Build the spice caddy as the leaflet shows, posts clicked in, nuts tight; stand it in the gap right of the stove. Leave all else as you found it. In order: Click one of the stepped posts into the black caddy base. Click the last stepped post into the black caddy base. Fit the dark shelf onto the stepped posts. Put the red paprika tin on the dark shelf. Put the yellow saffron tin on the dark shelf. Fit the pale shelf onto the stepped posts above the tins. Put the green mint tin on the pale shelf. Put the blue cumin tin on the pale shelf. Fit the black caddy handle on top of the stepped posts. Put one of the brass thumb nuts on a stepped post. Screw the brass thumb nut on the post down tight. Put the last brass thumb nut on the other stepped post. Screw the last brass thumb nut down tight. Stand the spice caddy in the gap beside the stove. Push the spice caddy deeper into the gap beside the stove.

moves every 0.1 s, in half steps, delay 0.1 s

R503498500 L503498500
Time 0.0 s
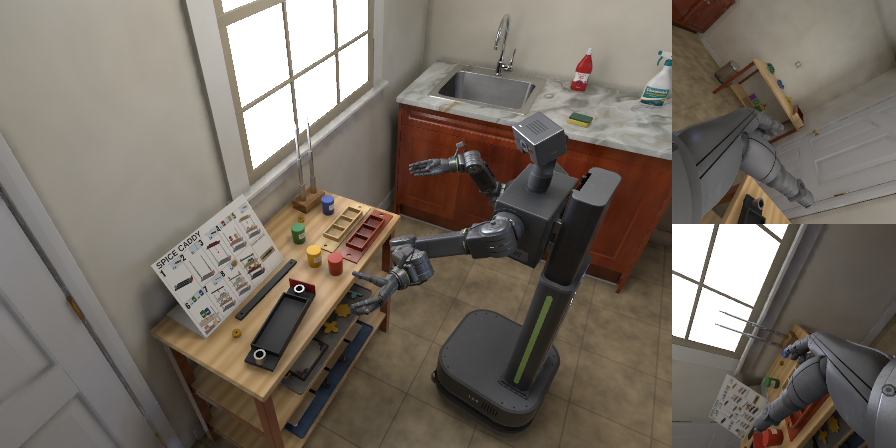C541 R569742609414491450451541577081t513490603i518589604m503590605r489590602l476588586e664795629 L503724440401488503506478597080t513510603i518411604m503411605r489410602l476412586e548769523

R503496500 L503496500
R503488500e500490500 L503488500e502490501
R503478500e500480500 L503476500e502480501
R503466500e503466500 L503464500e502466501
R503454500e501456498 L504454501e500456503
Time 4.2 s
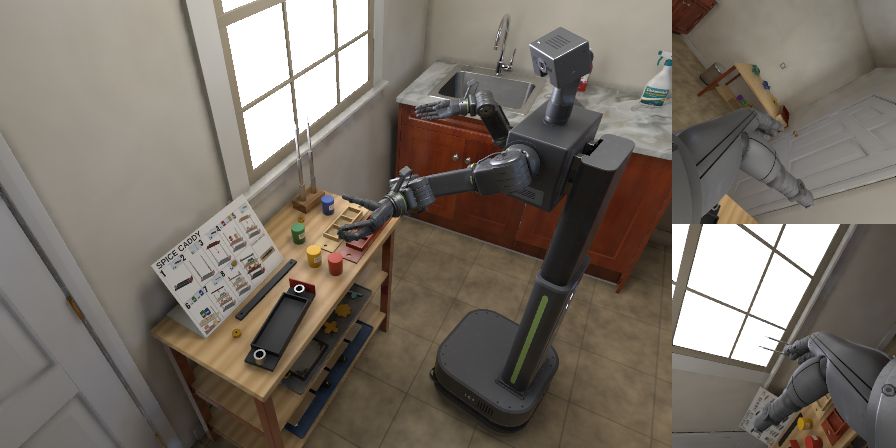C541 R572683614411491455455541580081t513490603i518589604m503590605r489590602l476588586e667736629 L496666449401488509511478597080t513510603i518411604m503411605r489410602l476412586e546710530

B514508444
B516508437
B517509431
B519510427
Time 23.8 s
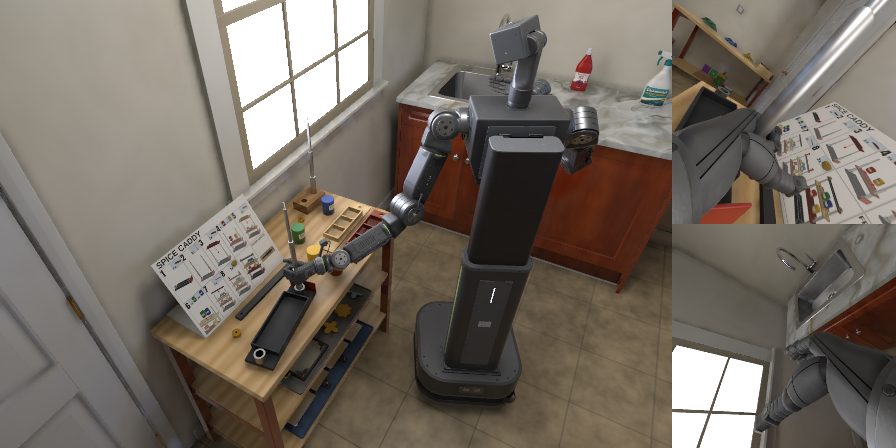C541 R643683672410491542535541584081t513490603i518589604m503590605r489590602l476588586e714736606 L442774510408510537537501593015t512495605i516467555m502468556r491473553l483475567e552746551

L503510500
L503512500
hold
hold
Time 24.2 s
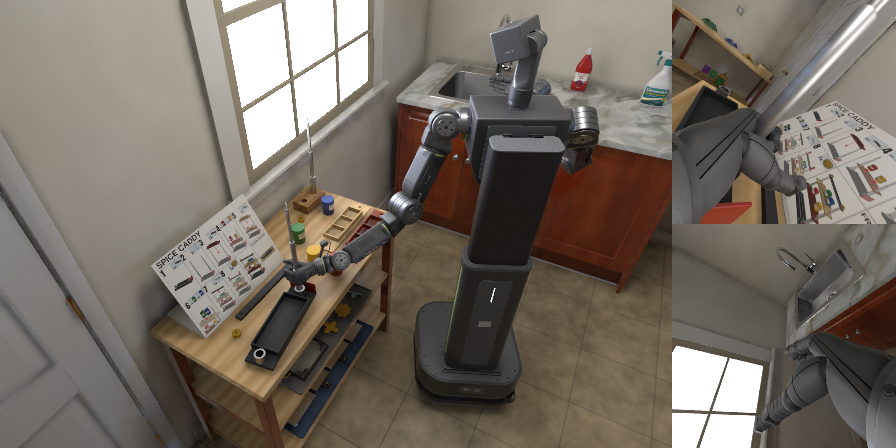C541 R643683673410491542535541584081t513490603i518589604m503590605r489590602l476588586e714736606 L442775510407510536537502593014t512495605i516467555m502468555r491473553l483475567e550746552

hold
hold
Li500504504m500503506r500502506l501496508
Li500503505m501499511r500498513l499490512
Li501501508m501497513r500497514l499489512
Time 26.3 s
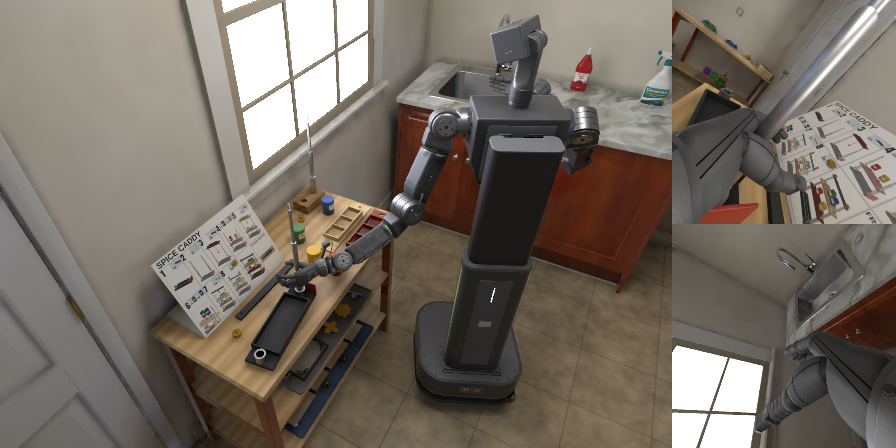C541 R643683672410491542535541584081t513490603i518589604m503590605r489590602l476588586e713736606 L445775509408512536537502593055t512495605i518429605m503426605r489428601l477425591e553747551

L573488471r500499501
L580488469
L582488468
L579492473502498504500
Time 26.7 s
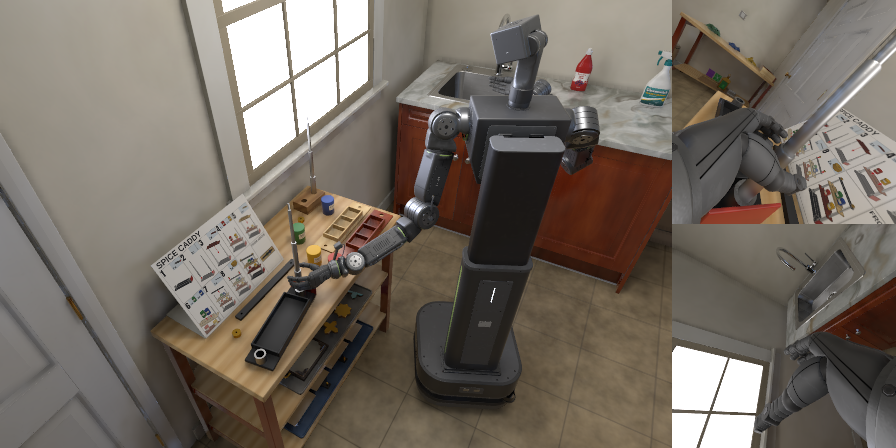C541 R644683672410491542535541584081t513490603i518589604m503590605r489590602l476588586e713736606 L456774505408512536537502593056t512495605i518427606m503426605r490426602l477425591e565749548

L566498484501494508500
L555500505501488518500
L547492534503480527500
L538478567504474532500
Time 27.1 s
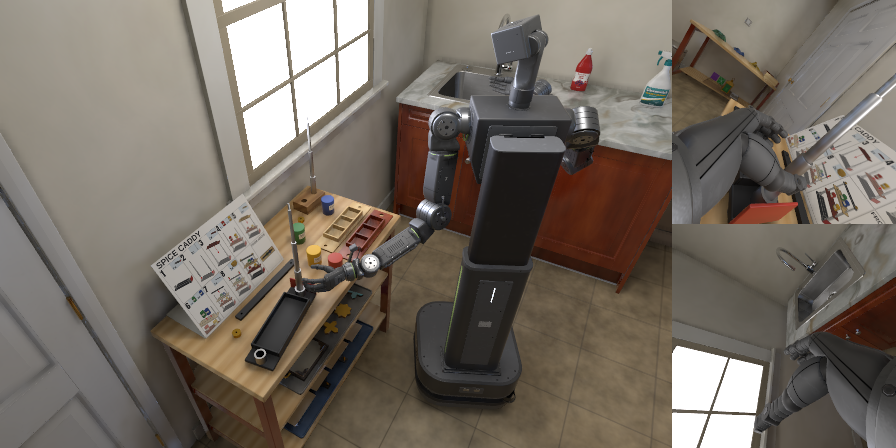C541 R644683672410491542535541584081t513490603i518589604m503590605r489590602l476588586e713736606 L468773501406508534534503594056t512495605i518427606m503426605r490426602l477425591e574751550

L530460596503472534500
L521444611503472530500
L512434620502476524500
L505432620503484517500
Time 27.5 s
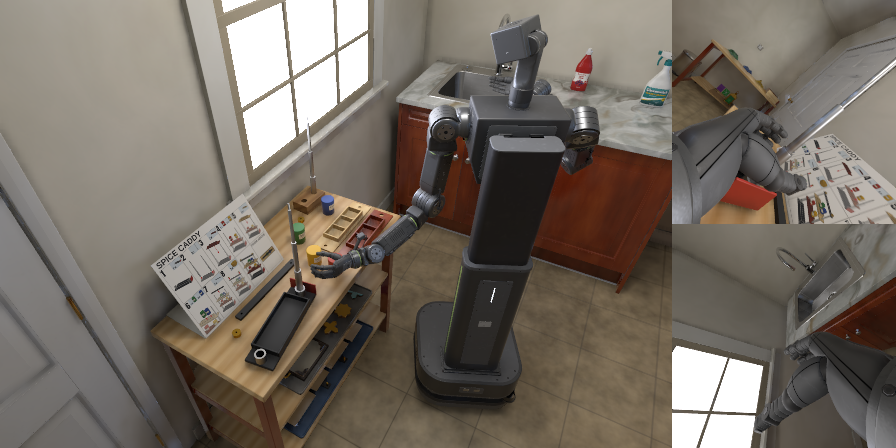C541 R644683673410491542535541584081t513490603i518589604m503590605r489590602l476588586e713736606 L473767515402490520519506598056t512495605i518427606m503426605r490426602l477425591e573755575

L499438613501490508500
L497446599
L496456584501498498500e518480567
L495466568501502496500
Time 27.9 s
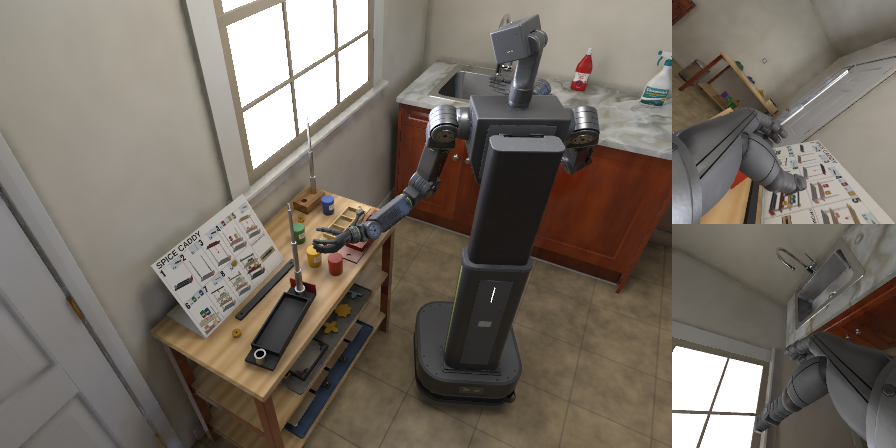C541 R644683673410491542535541584081t513490603i518589604m503590605r489590602l476588586e713736606 L473757534402485512511506599056t512495605i518427606m503426605r490426602l477425591e573751597

L496474556501504496500
L497482542501504496500
hold
hold
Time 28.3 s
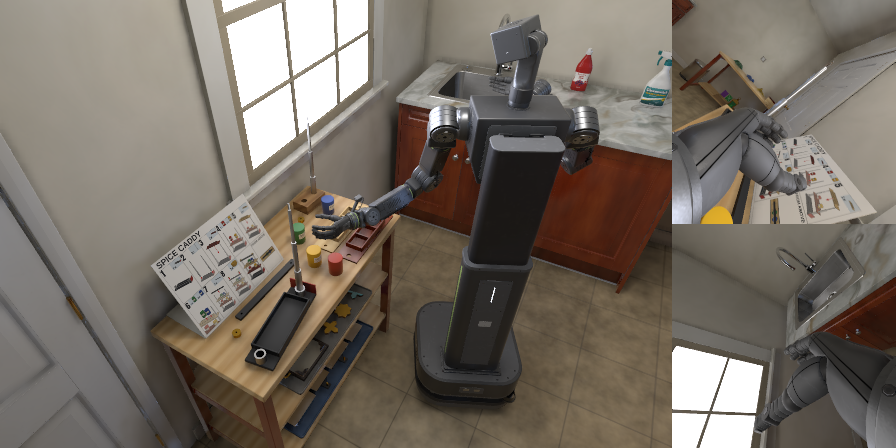C541 R644683673410491542535541584081t513490603i518589604m503590605r489590602l476588586e713736607 L472752544402487513512505599056t512495605i518427606m503426605r490426602l477425591e577749604

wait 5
L500500497
hold
hold
hold
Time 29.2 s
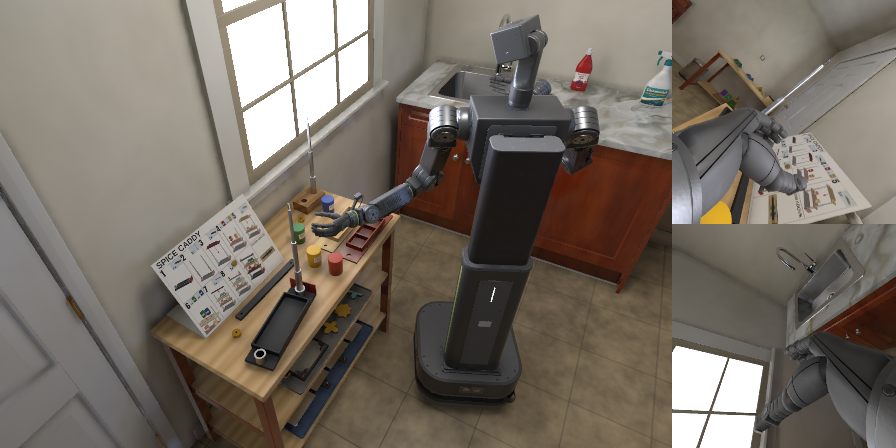C541 R644683673410491542535541584081t513490603i518589604m503590605r489590602l476588586e713736607 L472752545402488513513505599056t512495605i518427606m503426605r490426602l477425591e577749604

B500500499
B500502492
B501504478
B501507462
B501510449
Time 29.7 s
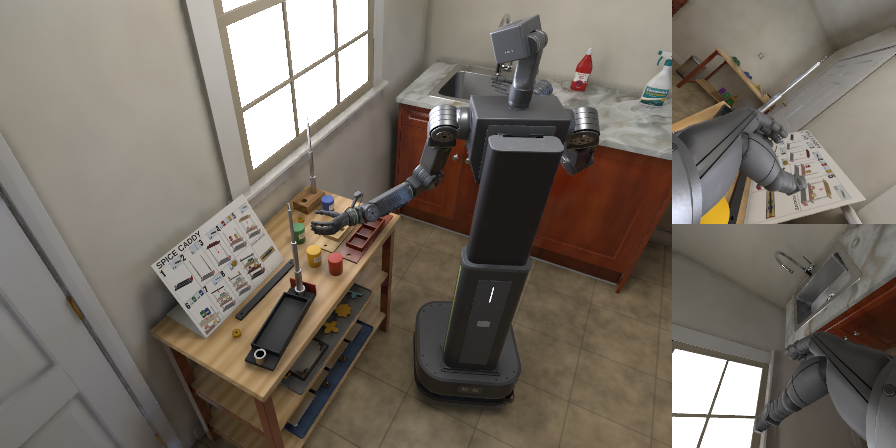C541 R646683672411491545538541583081t513490603i518589604m503590605r489590602l476588586e714736604 L471752550402488516516505599056t512495605i518427606m503426605r490426602l477425591e578749606

B502513439
B502514433
L500500497 B502514430
B502513431
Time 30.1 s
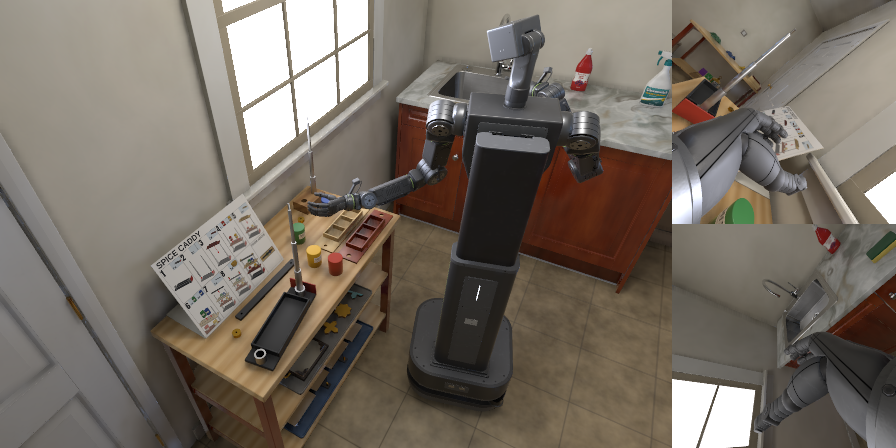C541 R662683669420491560552541575081t513490603i518589604m503590605r489590602l476588586e717736590 L468752580407488533533505594056t512495605i518427606m503426605r490426602l477425591e583749616

B503512437
B502511446
B501509458
B501505472
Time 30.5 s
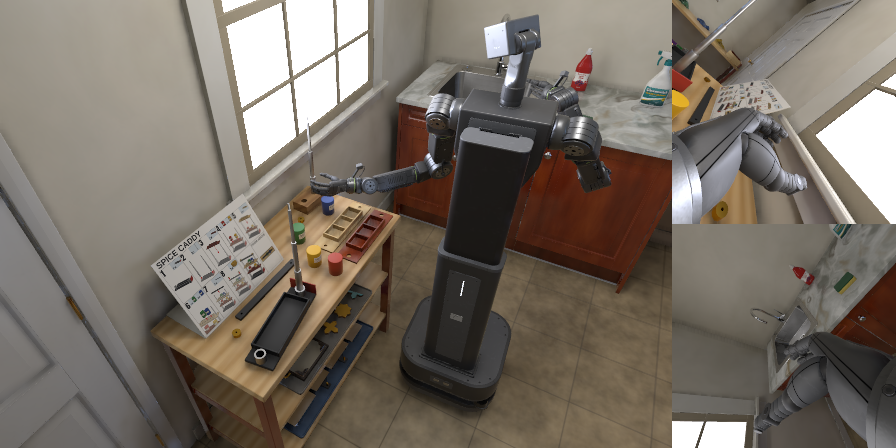C541 R679683663433491574565541564081t513490603i518589604m503590605r489590602l476588586e718736574 L472752612415488551550505586056t512495605i518427606m503426605r490426602l477425591e591749625

B501502488
hold
hold
hold
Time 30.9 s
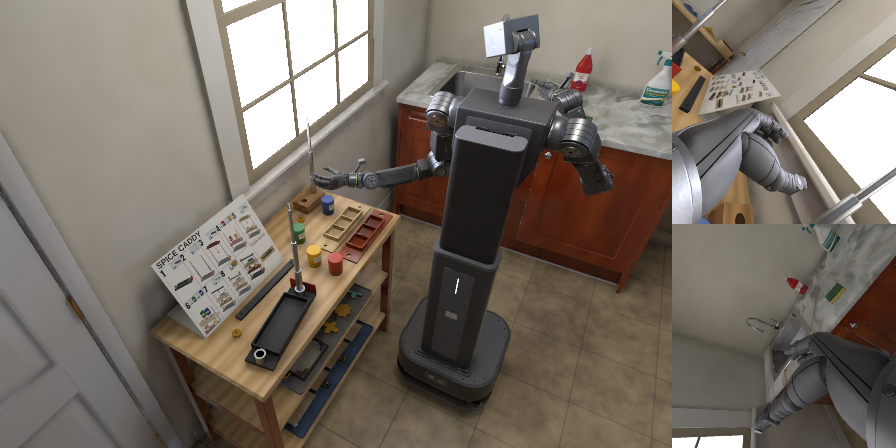C541 R683683660437491577568541560081t513490603i518589604m503590605r489590602l476588586e717736570 L473752620417488555555505584056t512495605i518427606m503426605r490426602l477425591e594749627

hold
L504500515500500497500
L509500531497500493500
L516500553495498489500
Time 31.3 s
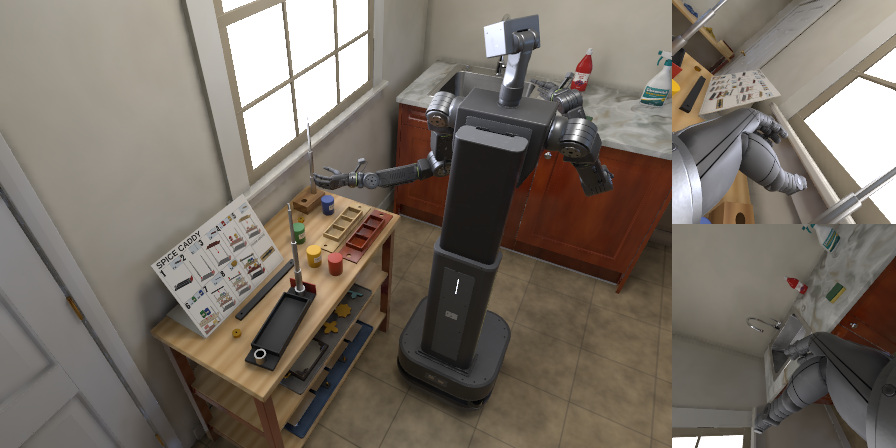C541 R683683660437491577568541561081t513490603i518589604m503590605r489590602l476588586e717736570 L474752621417489555555505584056t512495605i518427606m503426605r490426602l477425591e594749628

L518502567493494483500
L517502579490490476500
L514500579490488470500
L505498561491492471500
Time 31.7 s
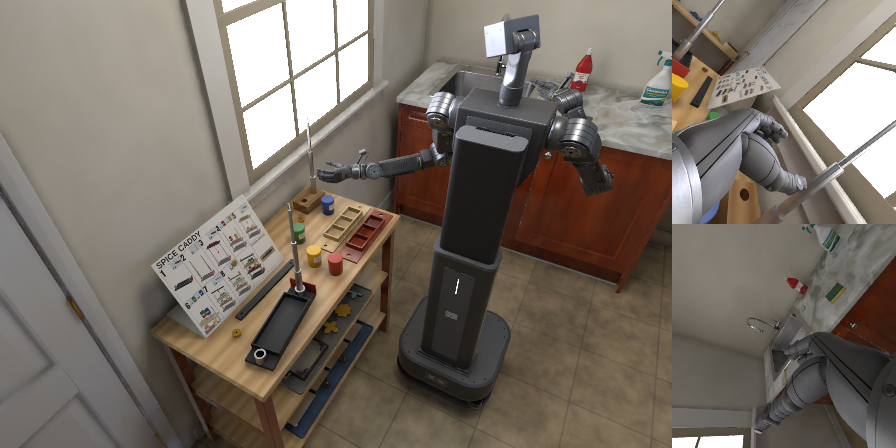C541 R683683660437491577568541560081t513490603i518589604m503590605r489590602l476588586e717736570 L476753633415500552552503585056t512495605i518427606m503426605r490426602l477425591e597744637

L498498533494498478500
L486512505495512489500
L479528488498522499500
L475544484501526506500
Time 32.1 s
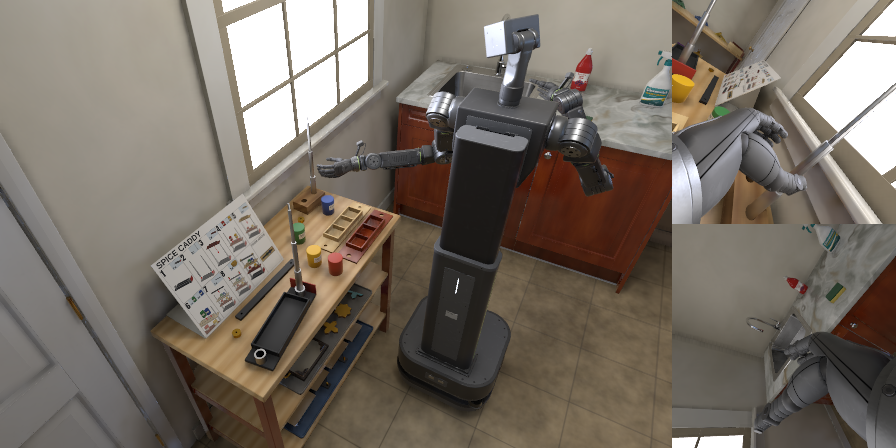C541 R683683660437491577568541560081t513490603i518589604m503590605r489590602l476588586e717736570 L476754639415511552553501585056t512495605i518427606m503426605r490426602l477425591e599742639

L473554490503524507500
L474550501503518507500
L479540509
L487524508
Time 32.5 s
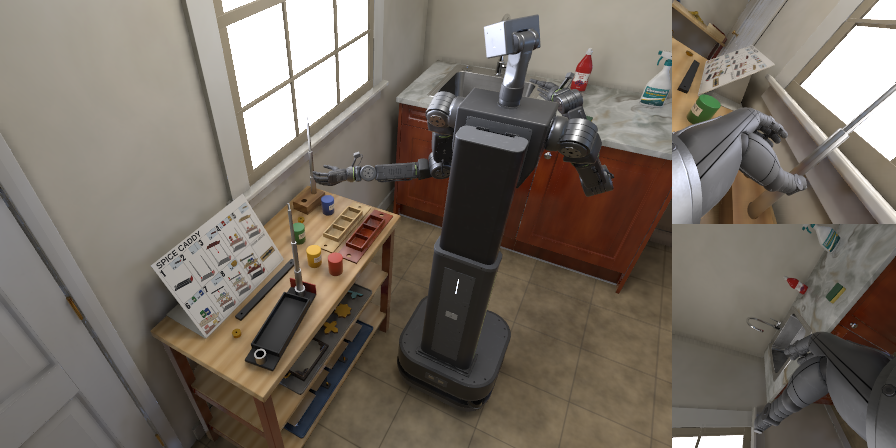C541 R683683660437491577568541561081t513490603i518589604m503590605r489590602l476588586e717736570 L471762638422507563563502578056t512495605i518427606m503426605r490426602l477425591e594750625

hold
hold
hold
hold
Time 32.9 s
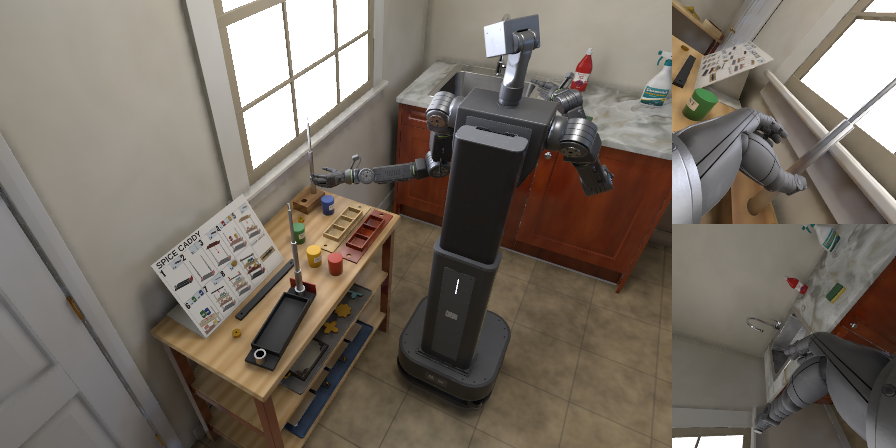C541 R683683660437491577568541561081t513490603i518589604m503590605r489590602l476588586e717736570 L470764639423507563564502577056t512495605i518427606m503426605r490426602l477425591e591750627

hold
L487510511
L473520520e467490528
L462528529499500502500e451486541
L457532533e441482544
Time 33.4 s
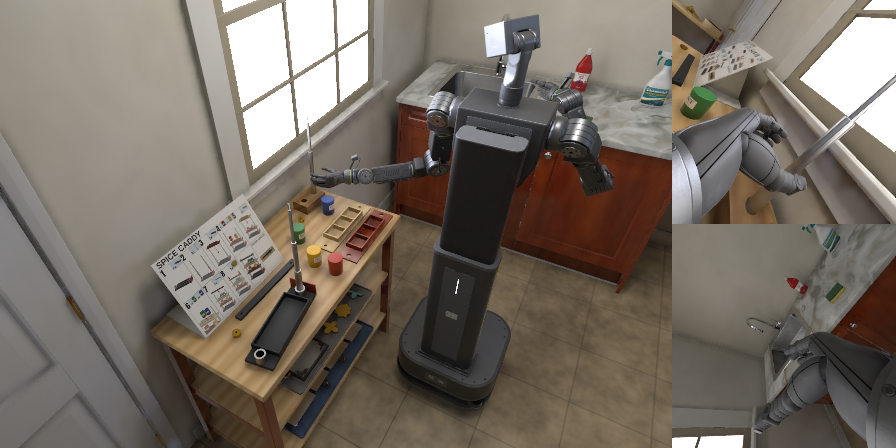C541 R683683660437491577568541561081t513490603i518589604m503590605r489590602l476588586e717736570 L469765641423507563564502577056t512495605i518427606m503426605r490426602l477425591e589749629

L454534536e437478546
L453534538e432474542
L453534538e429474537
L454530536e429472530
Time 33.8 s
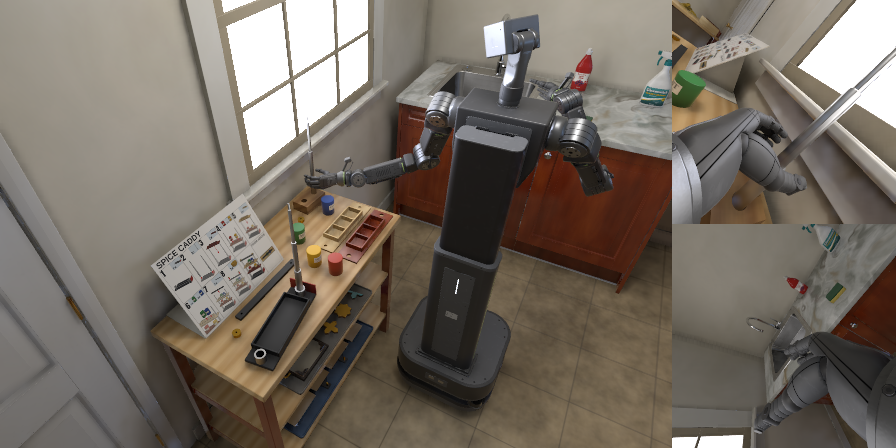C541 R683683660437491577568541561081t513490603i518589604m503590605r489590602l476588586e717736570 L461771647423507563564503577056t512495605i518427606m503426605r490426602l477425591e579746637

L459526532e435476522
L467522528e443478513
L475518521e454484506
L479514515e463486503
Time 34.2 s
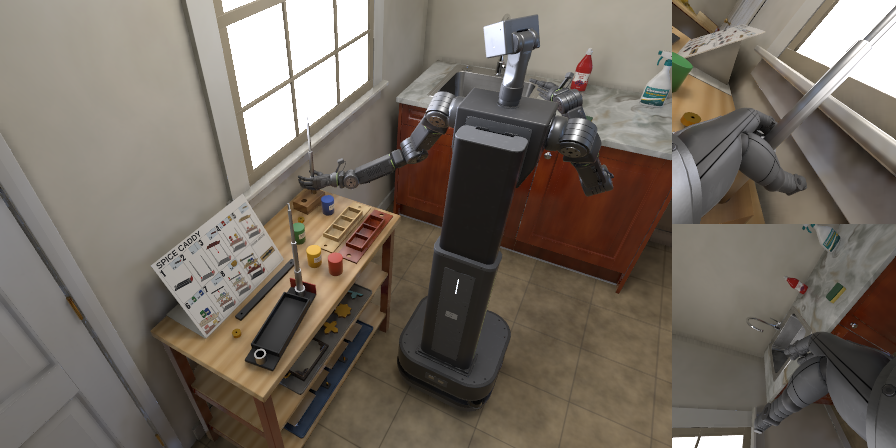C541 R683683660437491577568541561081t513490603i518589604m503590605r489590602l476588586e717736570 L454776653423506563564503577056t512495605i518427606m503426605r490426602l477425591e567741641

L486508509e474492501
Le487496501
hold
hold
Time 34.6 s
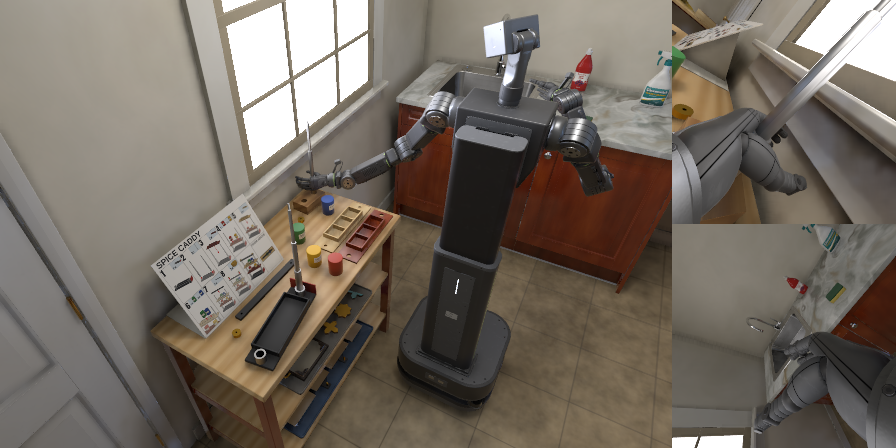C541 R683683660437491577568541561081t513490603i518589604m503590605r489590602l476588586e717736570 L451778655423507563564503577056t512495605i518427606m503426605r490426602l477425591e562740641

hold
hold
hold
L502496497
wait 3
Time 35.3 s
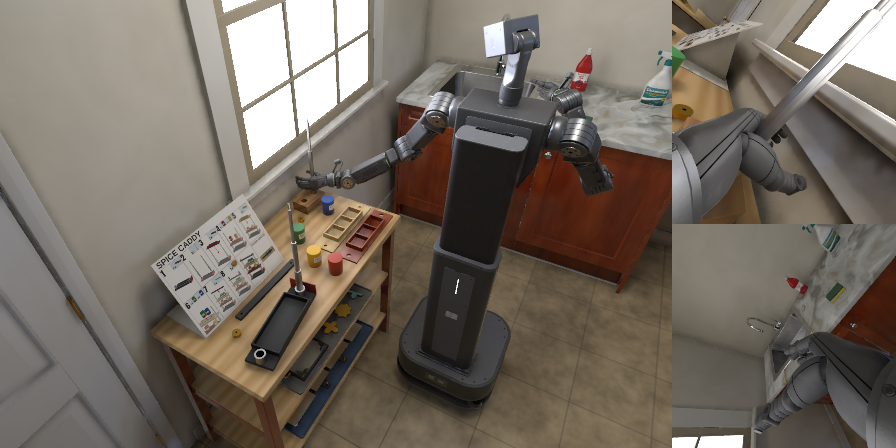C541 R683683660437491577568541560081t513490603i518589604m503590605r489590602l476588586e717736570 L451778655423507563564503577056t512495605i518427606m503426605r490426602l477425591e563740641

Li500506500m500506501r500506500l500505501
Li500518500m500515501r500517500l498514502
Li501517500m500517499r499520498l499521502
Li500522495m500521493r500521494l501520500
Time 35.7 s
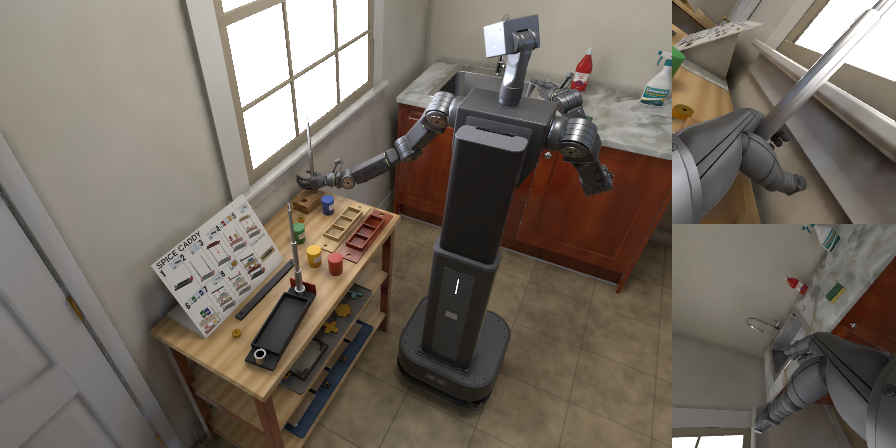C541 R683683660437491577568541560081t513490603i518589604m503590605r489590602l476588586e717736570 L451778655423507563564503577045t512495605i518438606m503436606r490437603l475434593e563740641

Li500521493m501520491r501520492l505519497
Li499520491m501518489r502518490l506517495
Li498517489m501516487r502516488l506516493
Li498511491m500515486r502515487l506515491
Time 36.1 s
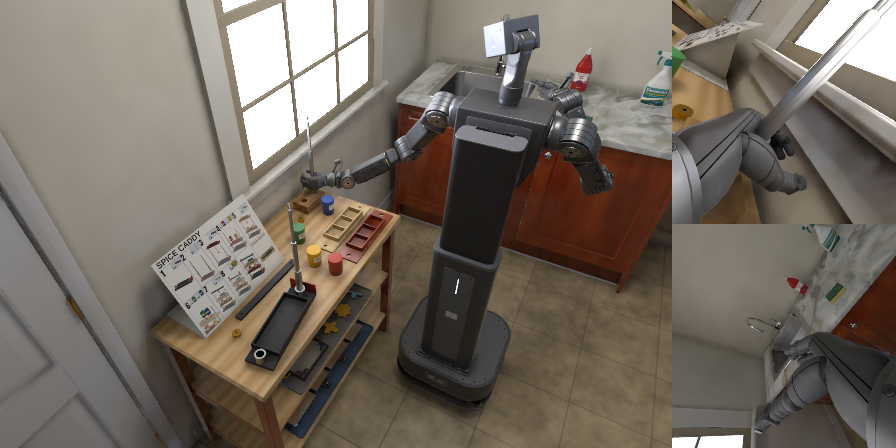C541 R683683660437491577568541560081t513490603i518589604m503590605r489590602l476588586e717736570 L451778655423507563564503577020t512495605i518464598m505461595r491462592l480459590e563740641

Li499507492m500512485r502513485l505513490
Li500504493m500510484r502511485l504509491
Li500503494m500505488r501507486l504507491
Li500502494m500502490r500503489l504506490
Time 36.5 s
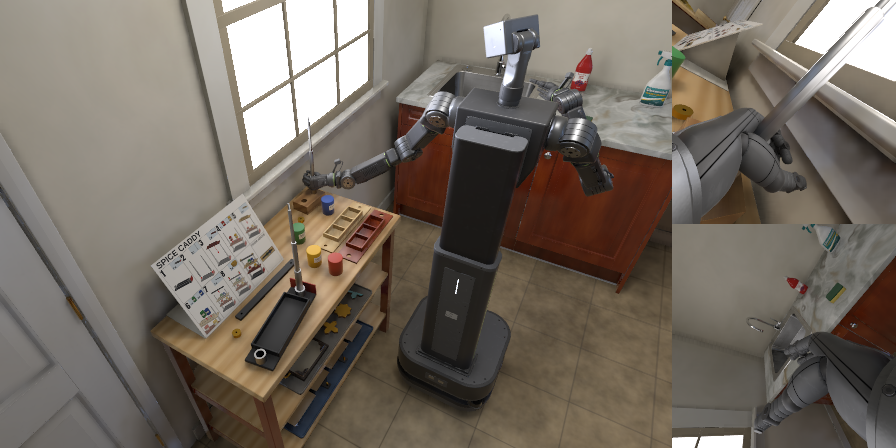C541 R683683660437491577568541561081t513490603i518589604m503590605r489590602l476588586e717736570 L451778655423507563564503577007t512495605i516474587m504476575r493478574l485475578e563740641

Li500501494m500499493r500500492l504504491
Li500501494m500498494r500499493l503502492
Li500500494m500497494r500498494l502500495
Li500500494m500497494r499497494l501497497
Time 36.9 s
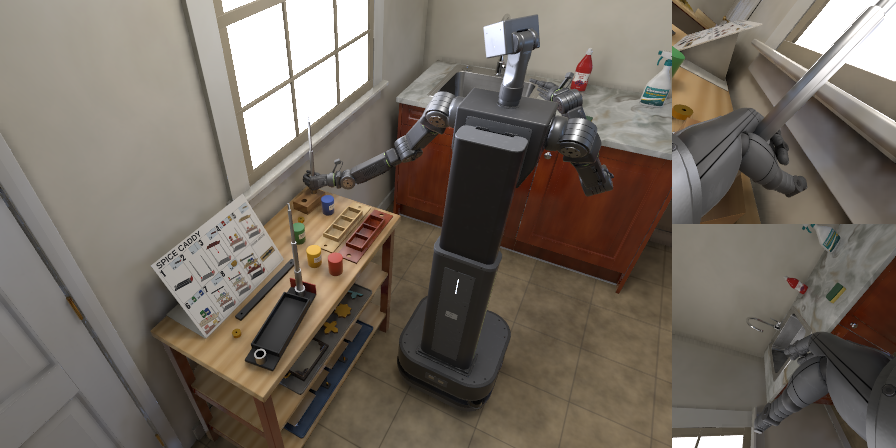C541 R683683660437491577568541561081t513490603i518589604m503590605r489590602l476588586e717736570 L451778655423507563564503577007t512495605i516475579m504475565r494479563l486479568e563740641

Li500500494m500497495r499497495l500496499
Li500499494m500496495r499497495l500495500
Li500499494m500496495r499496495l500496499
Li500499494m500496495r499496495l501499494
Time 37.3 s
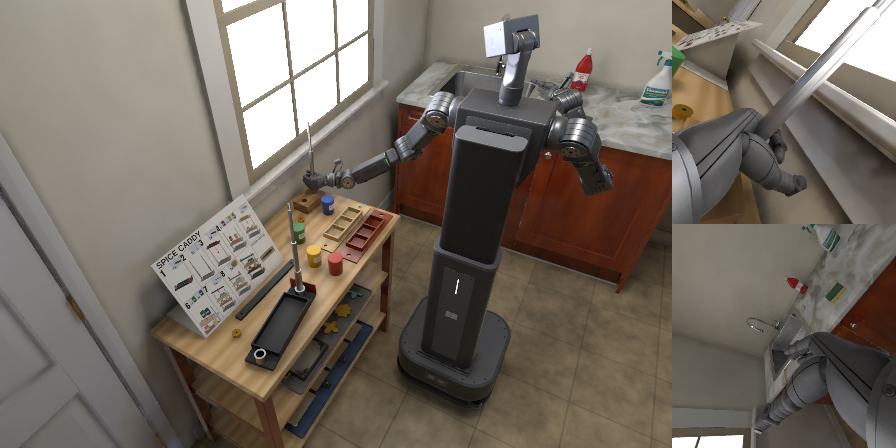C541 R683683660437491577568541560081t513490603i518589604m503590605r489590602l476588586e717736570 L451778655423507563564503577009t512495605i516475571m504471559r493475557l485476566e563740641

Li500498494m500496495r499496495l502500492
Li500498494m501496495r499497494l502501491
Li500497495m501496495r500497493l502501489
L501500496500502500500i500497495m501496494r500497493l501501489
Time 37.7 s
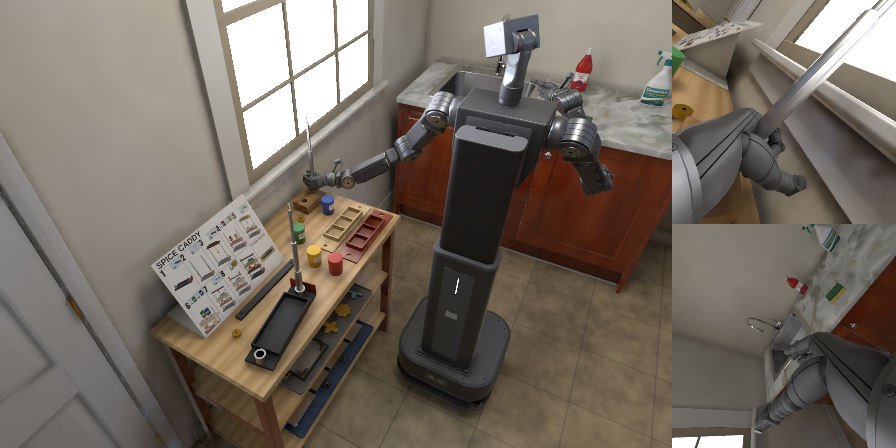C541 R683683660437491577568541560081t513490603i518589604m503590605r489590602l476588586e717736570 L451778655423507563564503577012t512495605i516472562m505468557r492473554l485475555e563740641

Li501497495r500497493l501500490
hold
Li501496496m499496496r499495497l499495500
Li500496496m498496496l499493502
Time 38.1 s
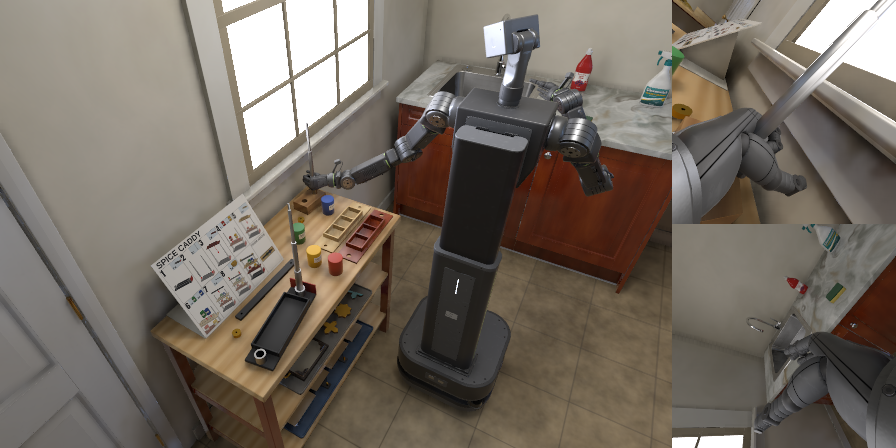C541 R683683660437491577568541561081t513490603i518589604m503590605r489590602l476588586e717736570 L451778655423506564564503577013t512495605i517469557m505468556r493473553l485476550e562740641

Li500496496r498495498l499493503
Li500496495m499496494r498496496l499494500
L500500497m500497493r498497494
Li500497494m501498492r499498492
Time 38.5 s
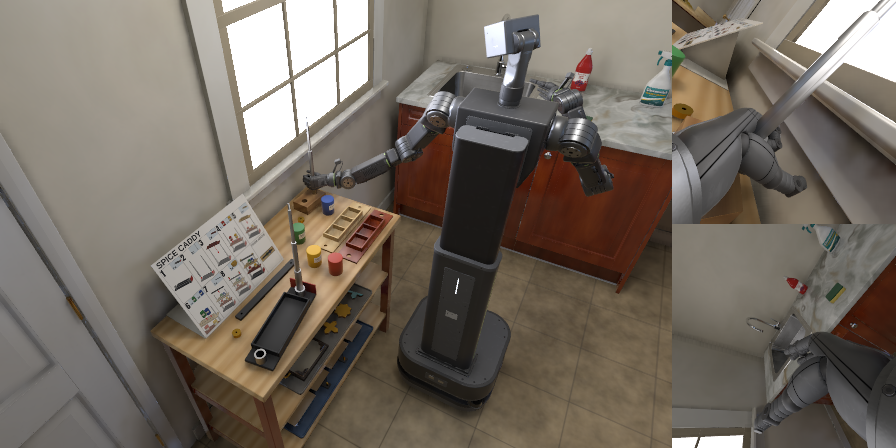C541 R683683660437491577568541560081t513490603i518589604m503590605r489590602l476588586e717736570 L451778655423507564564502577016t512495605i517466556m504467557r491471555l483471555e563740641

hold
hold
L501476496
L501452496
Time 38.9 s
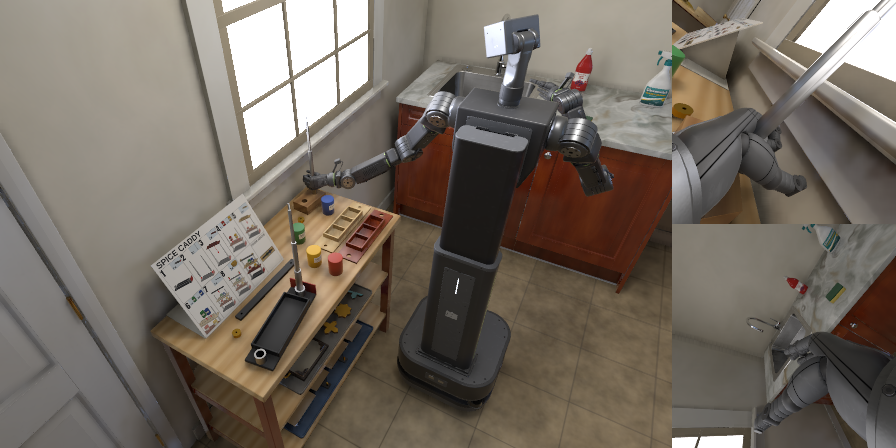C541 R683683660437491577568541560081t513490603i518589604m503590605r489590602l476588586e717736570 L451778655423507564564502577016t512495605i517466556m504467556r491471554l482470555e563740641

L500422497
L504406495
L515396489499498502500
L527398483499496502500
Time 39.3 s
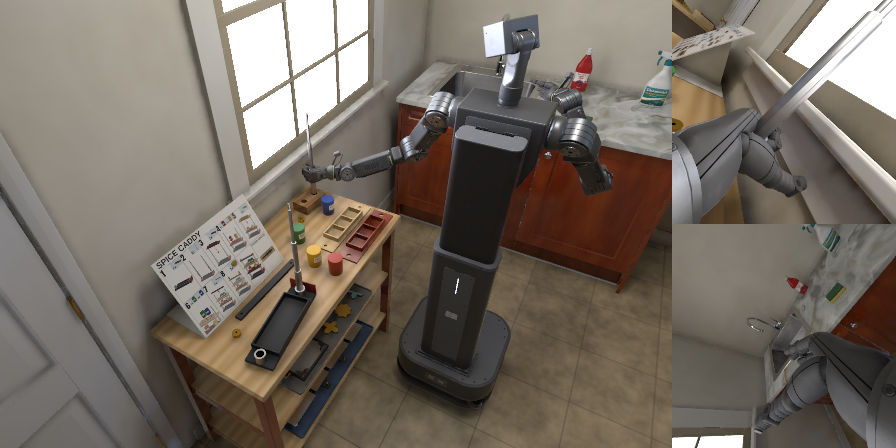C541 R683683660437491577568541560081t513490603i518589604m503590605r489590602l476588586e717736570 L451766655423507564564503577016t512495605i517466556m504467556r491471554l482470555e568741642

L536412477500494500500
L543426474502494501500
L555434466502490501500
L570434454502486501500
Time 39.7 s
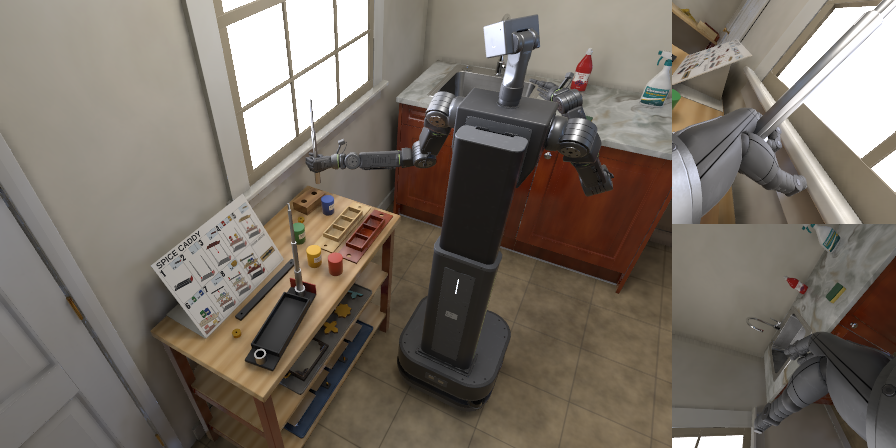C541 R683683660437491577568541560081t513490603i518589604m503590605r489590602l476588586e717736570 L457752651421508561562503579016t512495605i517466556m504467556r491471554l482470555e578745637

L587436445502482501500e594492504
L601438435502478501500
L610444429499472502500
L614452425499468502500
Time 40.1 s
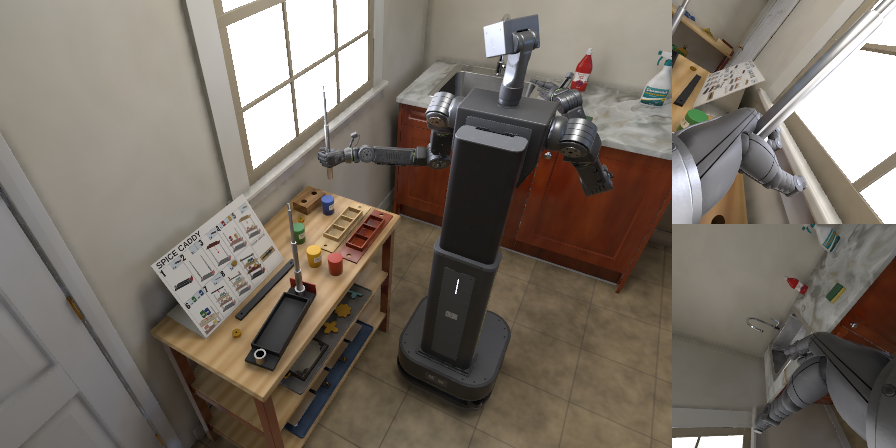C541 R683683660437491577568541560081t513490603i518589604m503590605r489590602l476588586e717736570 L472742642416507553553502585016t512495605i517466556m504467556r491471554l482470555e593745636

L612464421499464502500
L607478424500464500500e570362618
L590492434500468500500
L568502448498474499500
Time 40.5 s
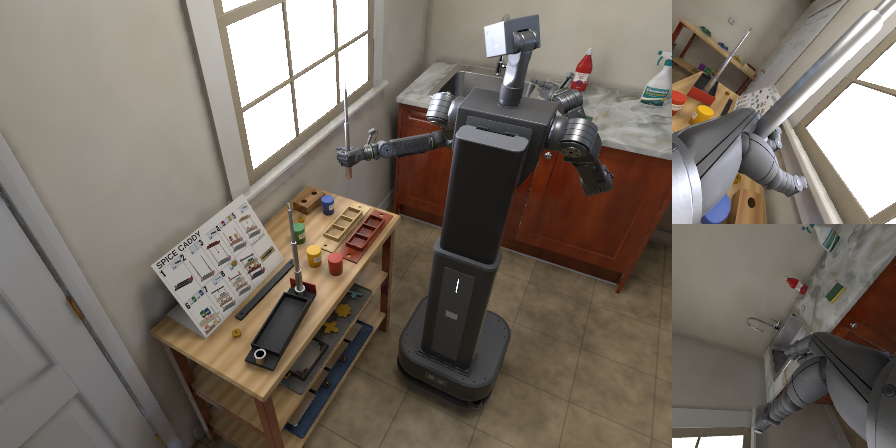C541 R683683660437491577568541560081t513490603i518589604m503590605r489590602l476588586e717736570 L490736630407506536537503593016t512495605i517466556m504467556r491471554l482470555e609731649

L540504465498482499500
hold
hold
hold
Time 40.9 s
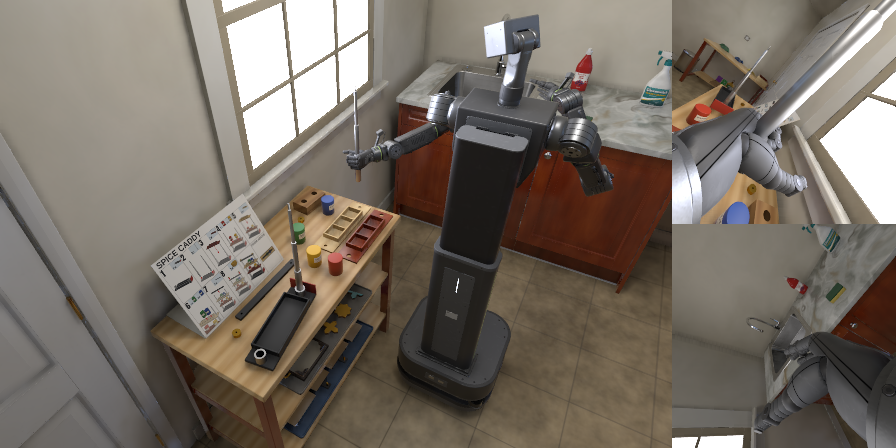C541 R683683660437491577568541561081t513490603i518589604m503590605r489590602l476588586e717736570 L496737624404507527528503596016t512495605i517466556m504467556r491471554l482470555e611718659

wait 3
L500500497
hold
L500500497
hold
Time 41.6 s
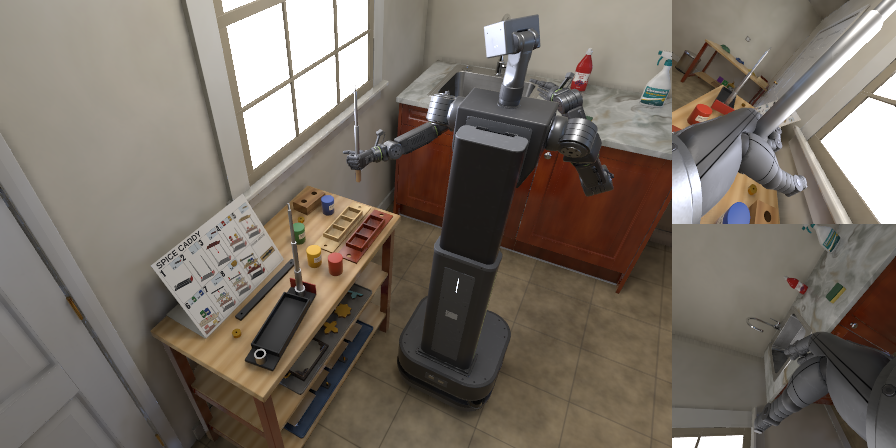C541 R683683660437491577568541561081t513490603i518589604m503590605r489590602l476588586e717736570 L496737624404507527527503596016t512495605i517466556m504467556r491471554l482470555e611717660

hold
B499500503
B495500510
L500500497 B490501521
B484501533
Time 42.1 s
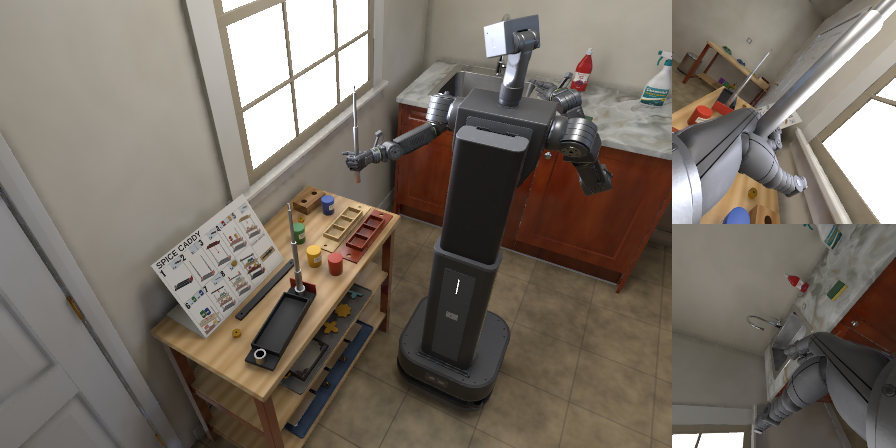C541 R681684661436491576567541562081t513490603i518589604m503590605r489590602l476588586e717736571 L495737621403506525525504597016t512495605i517466556m504467556r491471554l482470555e609717659

B479501544
B475501553
B472501561
B468501567
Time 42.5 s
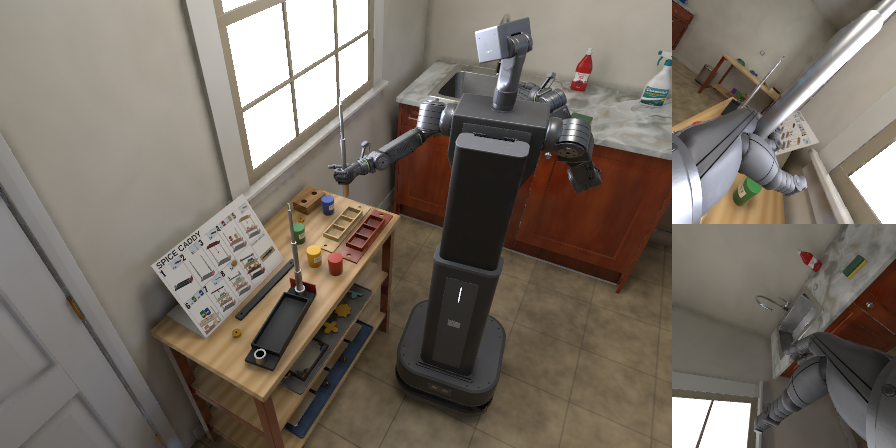C541 R660683660425491566558541571081t513490603i518589604m503590605r489590602l476588586e710736576 L481737594401507511511503599016t512495605i517466556m504467556r491471554l482470555e591717650

B466501572
L501498496501500498500 B464501576
B464501578
B464500578
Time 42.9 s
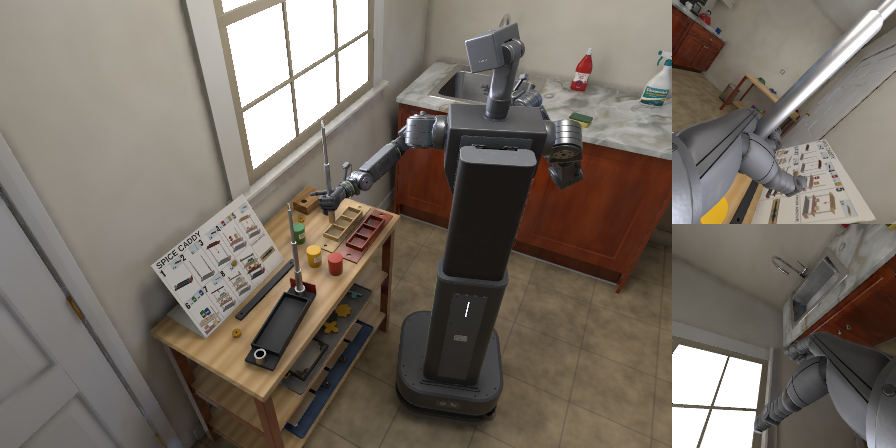C541 R628683653413491548541541582081t513490603i518589604m503590605r489590602l476588586e696736582 L469737549401507488489503599016t512495605i517466556m504467556r491471554l482470555e565717629

B464500576
B466501572
B469501566
B472501560
